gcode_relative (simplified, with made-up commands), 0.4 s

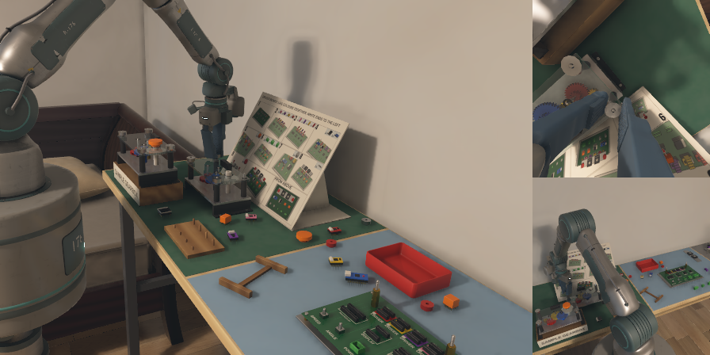R 472 411 902, 3 7 -100, 51 85 8, 22. Base. Camera 467 -1031 1363, 10 93 -35, 99 -9 5

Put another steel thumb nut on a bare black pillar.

G91 G1 X0.6 Y2.4 Z1.8 A2.6 B-1.6 C18.6 S37.1
